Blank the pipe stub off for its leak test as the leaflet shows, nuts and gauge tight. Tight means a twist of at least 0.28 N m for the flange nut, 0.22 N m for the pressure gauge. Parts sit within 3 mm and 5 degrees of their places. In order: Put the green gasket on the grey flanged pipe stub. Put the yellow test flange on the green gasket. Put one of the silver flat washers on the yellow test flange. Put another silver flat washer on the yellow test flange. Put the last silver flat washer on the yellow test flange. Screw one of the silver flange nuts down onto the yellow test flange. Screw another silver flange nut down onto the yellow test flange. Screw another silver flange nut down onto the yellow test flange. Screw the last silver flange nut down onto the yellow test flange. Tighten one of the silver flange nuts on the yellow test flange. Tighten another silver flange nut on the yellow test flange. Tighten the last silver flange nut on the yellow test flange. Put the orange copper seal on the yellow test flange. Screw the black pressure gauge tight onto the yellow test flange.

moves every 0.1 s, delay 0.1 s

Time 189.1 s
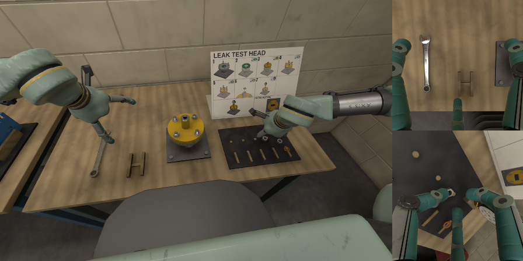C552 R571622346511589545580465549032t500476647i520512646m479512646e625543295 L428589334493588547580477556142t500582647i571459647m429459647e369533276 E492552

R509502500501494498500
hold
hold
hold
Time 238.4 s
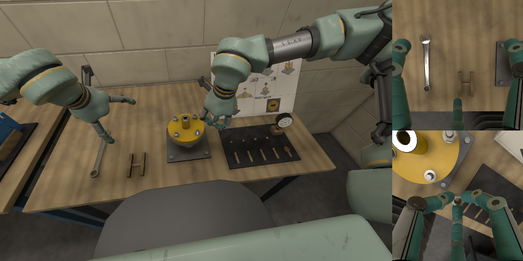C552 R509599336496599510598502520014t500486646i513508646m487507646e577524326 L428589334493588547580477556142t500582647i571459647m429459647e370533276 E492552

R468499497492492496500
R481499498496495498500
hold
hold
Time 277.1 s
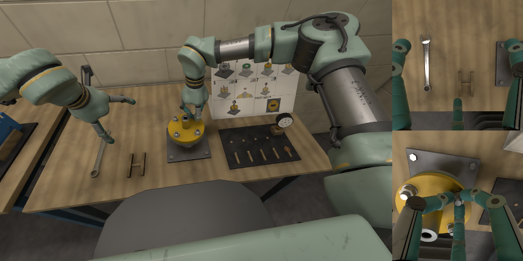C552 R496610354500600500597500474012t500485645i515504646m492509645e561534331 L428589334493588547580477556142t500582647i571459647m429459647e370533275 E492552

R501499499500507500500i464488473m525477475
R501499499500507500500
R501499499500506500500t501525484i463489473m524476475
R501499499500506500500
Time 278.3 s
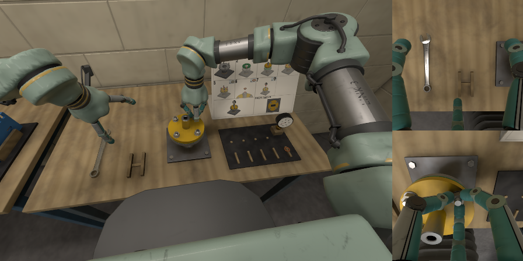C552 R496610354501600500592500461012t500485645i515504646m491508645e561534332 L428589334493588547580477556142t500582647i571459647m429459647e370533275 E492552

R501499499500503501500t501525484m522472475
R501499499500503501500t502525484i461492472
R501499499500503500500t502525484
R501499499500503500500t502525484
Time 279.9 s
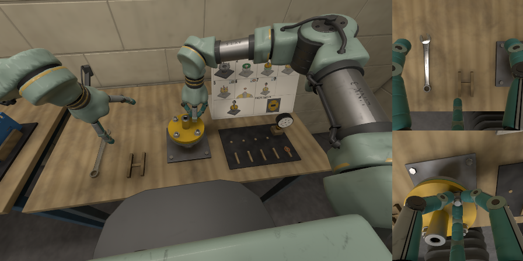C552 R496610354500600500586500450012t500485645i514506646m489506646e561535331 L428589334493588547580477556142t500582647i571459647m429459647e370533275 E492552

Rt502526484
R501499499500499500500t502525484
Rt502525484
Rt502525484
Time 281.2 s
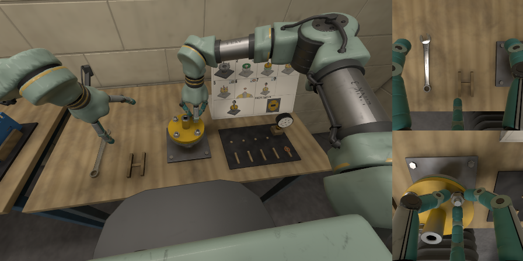C552 R496609354500600500592500461029t500477646i519511646m481511646e561534331 L428589334493588547580477556142t500582647i571459647m429459647e370533275 E492552

hold
R501489499
R501477499
R498462499500501500500
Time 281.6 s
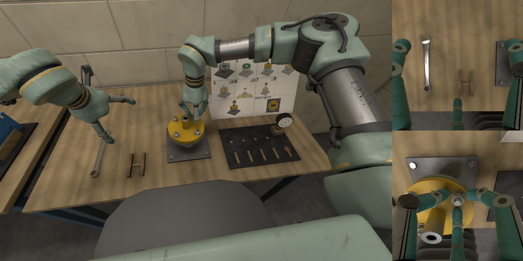C552 R496608354500600500592500461031t500476646i520512646m479512646e562532331 L428589334493588547580477556142t500582647i571459647m429459647e370533275 E492552

R492457497500502500500
R476463495500506500500
R462478494500510500500
R456501493500511500500
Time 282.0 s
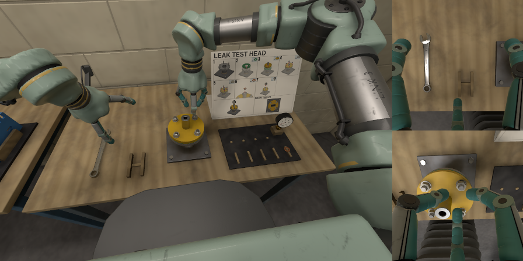C552 R491594353500600500590500457031t500476646i520512646m479512646e555525330 L428589334493588547580477556142t500582647i571459647m429459647e369533276 E492552

R462518494500509500500
R475527495500506500500
R486525497500504500500
R495519498
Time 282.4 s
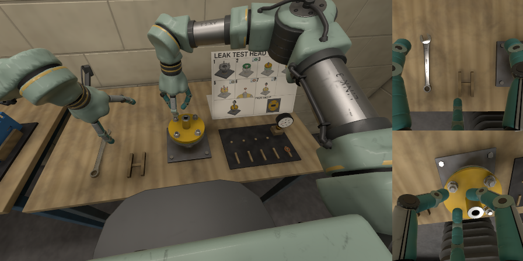C552 R478600352500600500585500448031t500476646i520512646m479512646e545530331 L428590334493588547580477556142t500582647i571459647m429459647e370533276 E492552

R499514498
R501511499
R501511499
R501511499
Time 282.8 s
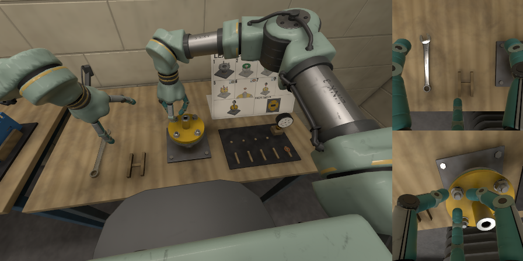C552 R477605351500600500584500446031t500476646i520512646m479512646e543533331 L428589334493588547580477556142t500582647i571459647m429459647e370533276 E492552

R501509499
R501506499
hold
hold
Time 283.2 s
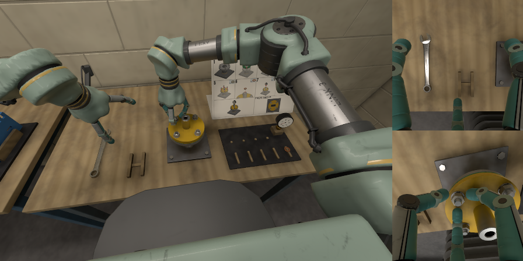C552 R477610351500600500585500447031t500476646i520512646m479512646e543536332 L428589334493588547580477556142t500582647i571459647m429459647e370533275 E492552

hold
Rt500503500i497498500m503499500
Ri496498500
Rt500503500m504498500
Rt500503500i496498500m503498500
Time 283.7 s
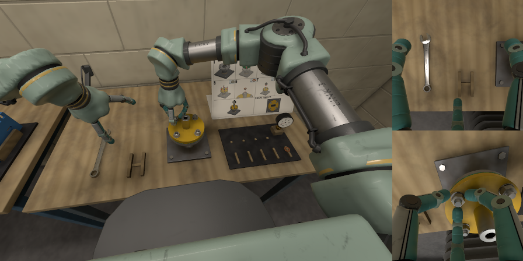C552 R477610351500600500585500447025t500479646i517510646m482511646e543536332 L428589334493588547580477556142t500582647i571459647m429459647e370533275 E492552

Rt500503500i496498500m503498500
Rt500503500i496498500m503498500
Rt500503501i496498500m504498500
Rt500503501i500500499
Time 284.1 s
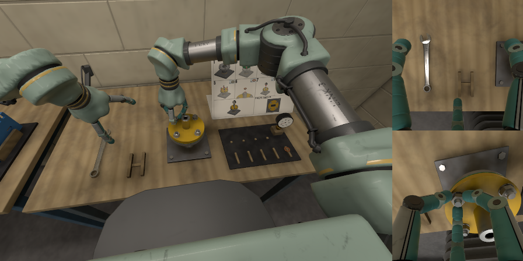C552 R477610352500600500584500447018t500483646i514508647m485508646e543536332 L428589334493588547580477556142t500582647i571459647m429459647e370533275 E492552

Rt500504500i501500499m501499500
Rt500501499i497498499m501499499
Rt500510494i484491492m514492492
Rt500520488i472484481m526485482
Rt500526483i466480472m533482473
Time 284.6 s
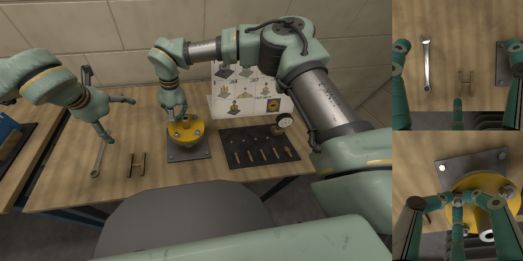C552 R477610351500600500584500446013t500486645i513508646m487507646e543536332 L428589334493588547580477556142t500582647i571459647m429459647e370533275 E492552

R501498499500503500500i467481473
R501498499500506500500t500525484m532483474
R501498498500511500500
R501499498501514501500
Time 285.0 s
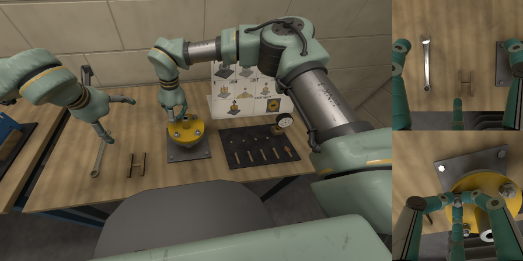C552 R477610351501600500581499441012t500486645i513507646m488507645e543536332 L428589334493588547580477556142t500582647i571459647m429459647e370533275 E492552

R501499498501515501500
R501499499500513500500
R500499499500511500500
R500499499500510500500i465485473m528480475
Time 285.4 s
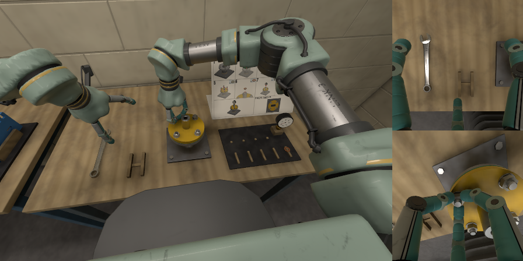C552 R477610351500600500569500428012t500486645i514505646m490509645e543537332 L428589334493588547580477556142t500582647i571459647m429459647e370533276 E492552

R501499499500509501500
R501499499500507501500
R501499499500506500500i464487473m527479476
R501499499500506500500
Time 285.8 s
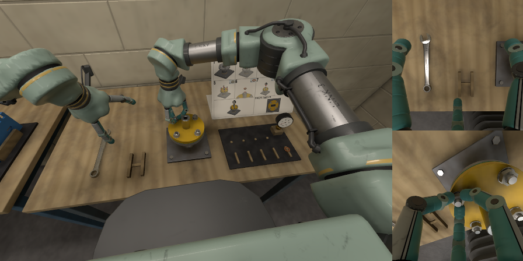C552 R477610351500600500562500422012t500486645i515504646m491509645e543537332 L428589334493588547580477556142t500582647i571459647m429459647e370533276 E492552

R501499499500507500500i463488473m526478476
R501499499500507501500
R501498499500507501500i462489472m525476476
R501498499500507501500
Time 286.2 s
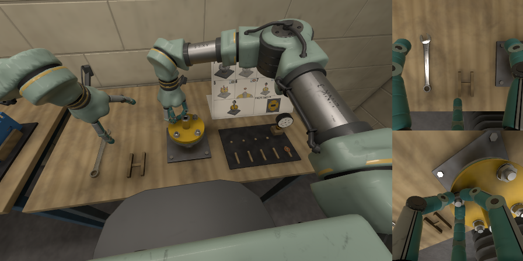C552 R477610351500600500556500417013t500486645i515504646m491510645e543537332 L428589334493588547580477556142t500582647i571459647m429459647e370533276 E492552

R501499499500507500500
R501499499500507500500t501525485i461491472m524475476
hold
R501498499500504501500
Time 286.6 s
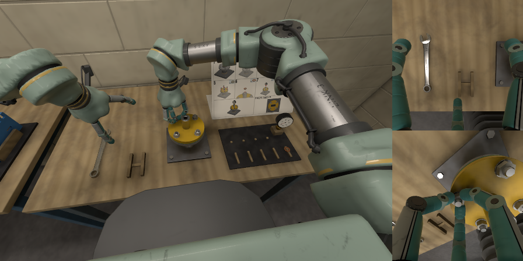C552 R477610351500600500550500413013t500486645i515504646m491510645e543537332 L428589334493588547580477556142t500582647i571459647m429459647e370533275 E492552

R501499499500503501500t501524485i460492472m523473476
R501499499500503500500
R501499499500503500500t501524485
R501499499500503500500t501525484i460493471m523472475
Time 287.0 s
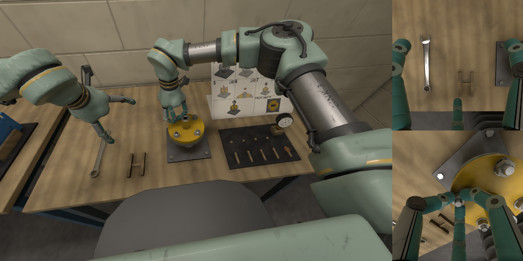C552 R476610351500600500548500412013t500486645i515504646m491510645e543537332 L428589334493588547580477556142t500582647i571459647m429459647e370533275 E492552

R501499499500503501500t501524485i459493471
R501499499500503501500t502524485i459494471m522471475
R501499499500504500500t502524485
Rt502524485
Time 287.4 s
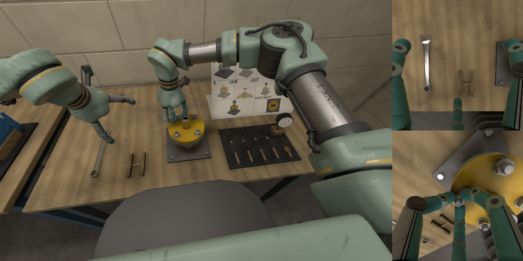C552 R476610351500600500545500411013t500486645i515504646m491510645e543538332 L428589334493588547580477556142t500582647i571459647m429459647e370533275 E492552

R501499499500503500500t502525485i458495471m522470475
R501499499500503501500t502525485
R501499499500504501500t502524485m521469475
R501499499500500500500t502524484i458496470
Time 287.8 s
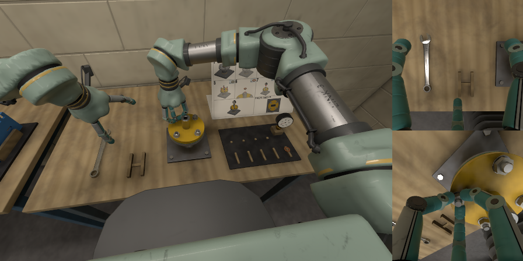C552 R477610351500600500543500410013t500486645i515504646m491510645e543538332 L428589334493588547580477556142t500582647i571459647m429459647e370533276 E492552

Rt502525485m521468474
Rt502525485i457496470
Rt502524485i457496470m521468474
Rt502524485i457497470m521467474
Rt502523485i458495470m522469474
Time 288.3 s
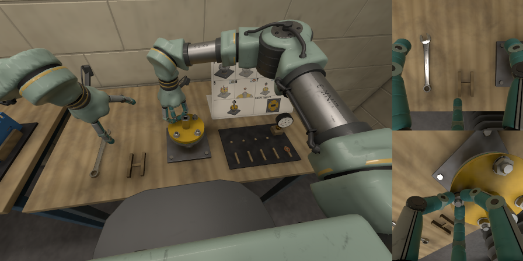C552 R477610351501600500545500411013t500486645i514505646m490509645e543537332 L428589334493588547580477556142t500582647i571459647m429459647e370533275 E492552

R501499499500500501500t501512494i477494487m511483490
R501499499500497501500t500499500i500499500m501500500
R501498499500494501500t500498500i501501500m499501500
R502498499500491500500t500498500i501502500m498501500
R503498499500492500500t500497500i502503500m497501500
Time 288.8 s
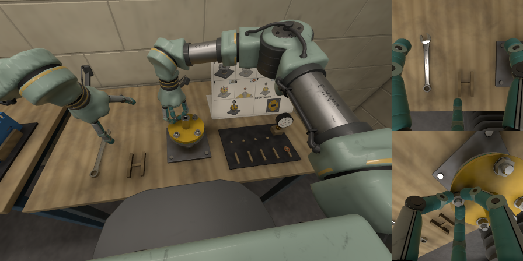C552 R477610351500600500549500413017t500483646i517504647m489511646e543537332 L428589334493588547580477556142t500582647i571459647m429459647e370533276 E492552

R502498499t500494500i505505500m493502500
Rt500494501i504506500m492501501
hold
hold
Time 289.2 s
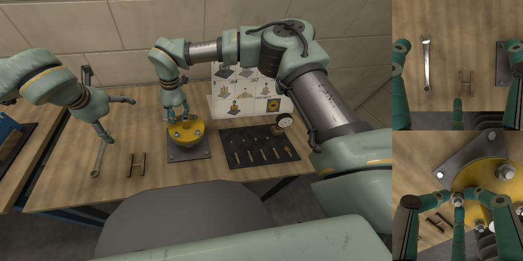C552 R477610351500600500554500416029t500477646i521510647m482513646e544537332 L428589334493588547580477556142t500582647i571459647m429459647e370533275 E492552

R501496499i500501500m498500500
R501488499
R502476498
R502463495500502500500
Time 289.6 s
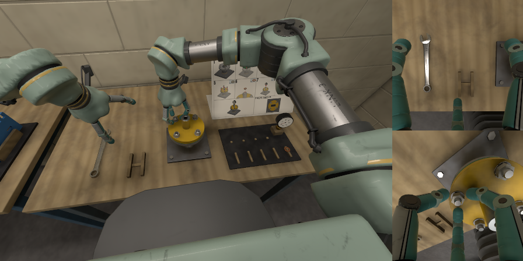C552 R477607351500600500554500416031t500477647i521512647m480512646e544535332 L428589334493588547580477556142t500582647i571459647m429459647e370533275 E492552

R503456489500504500500
R504463475500510500500
R506478461500515500500
R507501457500517500500
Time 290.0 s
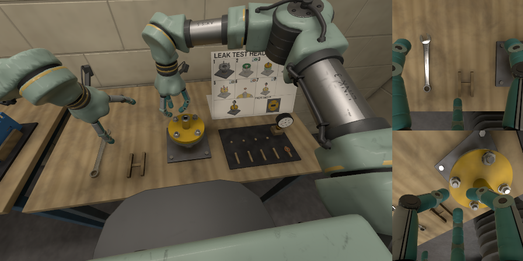C552 R478594346500600500548500412032t500477647i521512647m479512646e547526330 L428589334493588547580477556142t500582647i571459647m429459647e370533275 E492552

R507518461500516500500
R505527472499512500500
R503526482499507500500
R502520492
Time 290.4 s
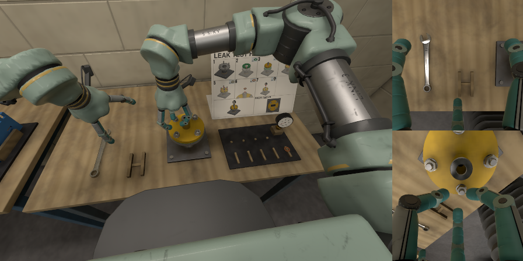C552 R479600333500600500531500405032t500477647i521512647m479512646e549531332 L428589334493588547580477556142t500582647i571459647m429459647e370533276 E492552

R501515496500501500500
R501511498
R501510499
R502510499
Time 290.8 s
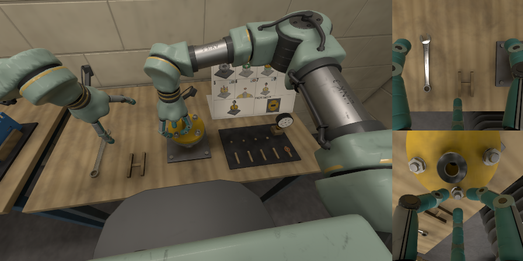C552 R480606332500600500529500404032t500477647i521512647m479512646e549534332 L428589334493588547580477556142t500582647i571459647m429459647e370533276 E492552

R501510499
R501506499
hold
hold
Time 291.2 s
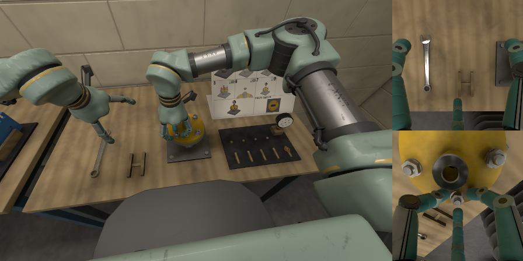C552 R480609332500600500529500404032t500477647i521512647m479512646e548536332 L428589334493588547580477556142t500582647i571459647m429459647e370533276 E492552

hold
Rt500505500i496498500m504497500
hold
Rt500505500i495498500
Rt500505500i495498500m504497500
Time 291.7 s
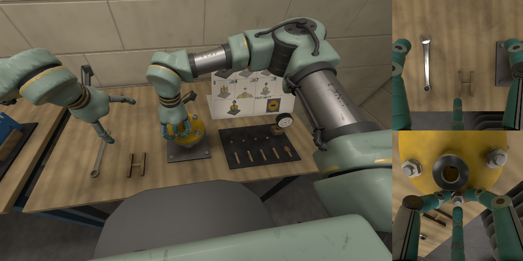C552 R480609332500600500529500404023t500481647i517510647m483510646e549536332 L428589334493588547580477556142t500582647i571459647m429459647e370533276 E492552

Rt500505500i495498500m504498500
Rt500505500i496497500m504498500
Rt500500499i500499500m504498500
Rt500502499i498499499m501500500
Rt500513494i485491492m513492493
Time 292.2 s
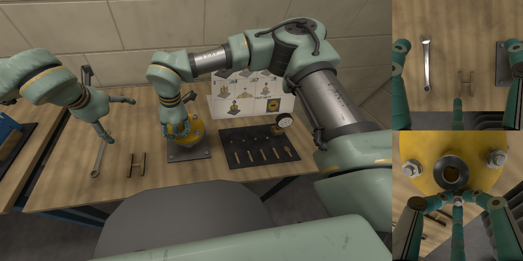C552 R480609332500600500529500404016t500484647i514509647m486508647e549536332 L428589334493588547580477556142t500582647i571459647m429459647e370533276 E492552

Rt500521489i475486483m522487484
R501500499500502501500t500522488i474485482m524486483
R501500499500504501500
R501500499500508500500i476485483
R501500498500512500500
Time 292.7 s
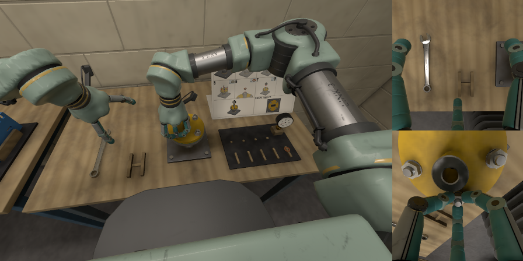C552 R480610332499600500526500403013t500486646i513508646m488507646e549537332 L428589334493588547580477556142t500582647i571459647m429459647e370533276 E492552

R500500498500515500500
R500500499500514500500t500523487i472484480m525484481
R501500499500512500500t500526484i468484476m527482478
R501500499500510500500t500528482i465483472m529480475
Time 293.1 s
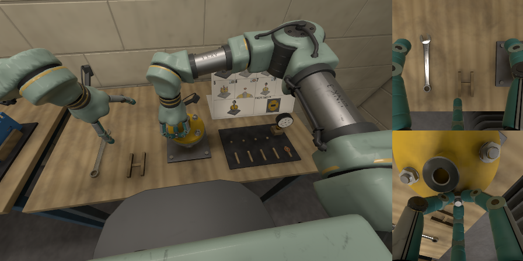C552 R479610332500600500509500400012t500486646i514506646m490508646e548538333 L428589334493588547580477556142t500582647i571459647m429459647e370533276 E492552

R501500499500508500500m528479475
R501500499500507500500i465484472
R501500499500507500500i464485472m527478475
R501500499500507500500
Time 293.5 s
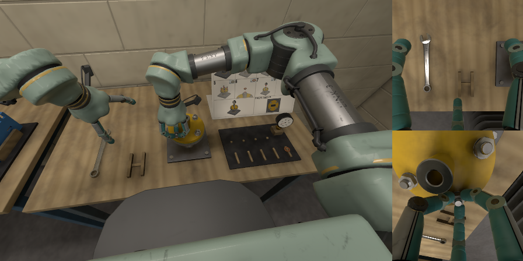C552 R479610332500600500499500400012t500486646i515505646m491509645e549538333 L428589334493588547580477556142t500582647i571459647m429459647e370533276 E492552

R501500499500507500500i463486472m525477475
R501500499500507500500
R501500499500507501500t501527482i462488472
R501500499500507501500t501527482m524476476
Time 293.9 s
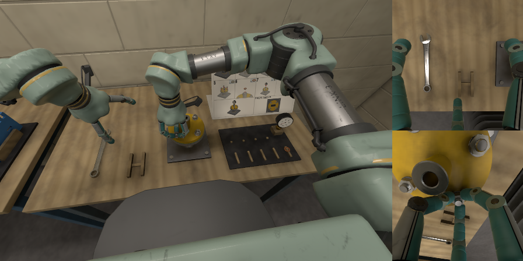C552 R479610332500600500491500400012t500486646i516504646m492509645e548539333 L428589334493588547580477556142t500582647i571459647m429459647e370533276 E492552

R502500499500506501500
R502499498500504500500t501527483i461489472m523474477
R501499498500503500500
R501500498500503500500t501527483i460490472m522473476
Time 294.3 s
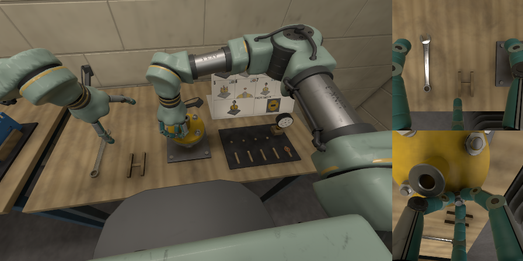C552 R479610332500600500485500401012t500487646i516504646m492510645e549539333 L428589334493588547580477556142t500582647i571459647m429459647e370533276 E492552

R501500498500503500500t501527483i460491471
R502499498500503500500t501527483m521472476
Rt502527483i459492471
Rt502527483m521471476
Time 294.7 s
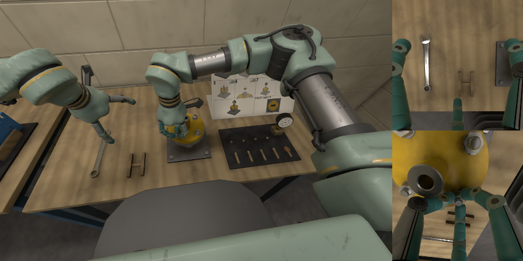C552 R479610332500600501483501402012t500486646i516504646m492510645e549539333 L428589334493588547580477556142t500582647i571459647m429459647e370533275 E492552

Rt502527483i459493471
Rt502527483m520470476
Rt502527483i458493471
Rt502527483
Rt502527482i458494470m520469475
Rt502527482
Rt502527482i457495470m519468475
Rt503527483
Rt503527483
R501499499500500500500t503527482m519468475
Rt503527482i457496469m519467475
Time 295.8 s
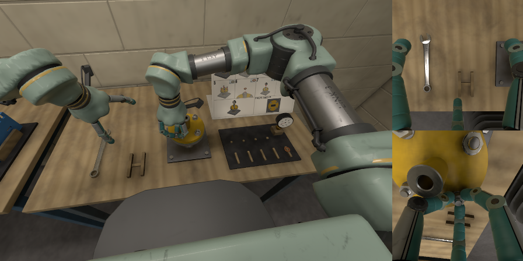C552 R479610332500600501483501401012t500486646i516504646m491509645e549539333 L428589334493588547580477556142t500582647i571459647m429459647e370533275 E492552

Rt503527483
Rt503527483m519467475
Rt503527482
R501499499500500501500t502515493i474494486m514482488
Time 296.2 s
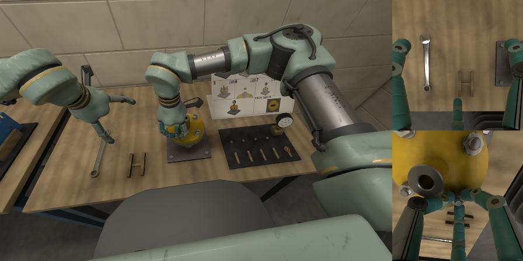C552 R479610332501600501484501401012t500486646i515505646m490508645e548539333 L428589334493588547580477556142t500582647i571459647m429459647e370533276 E492552

R501499499500497501500t500499500i500499500m502501500
R501499499500494501500t500498500i502500500m501502500
R502498499500492500500t500498500i502501500m499502500
R503498499500492500500t500497499i502502499m498502499
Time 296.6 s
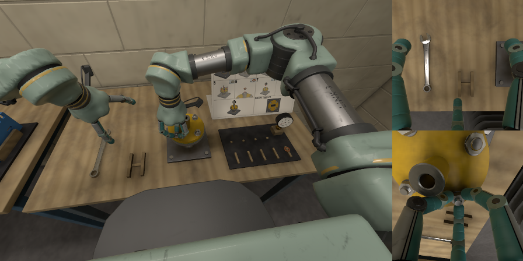C552 R479610332500600500489500401017t500484647i518505647m489509646e549539333 L428589334493588547580477556142t500582647i571459647m429459647e370533276 E492552

Rt500493500i505505500m493503500
Ri504505500m492503500
Ri502504500m493501501
hold
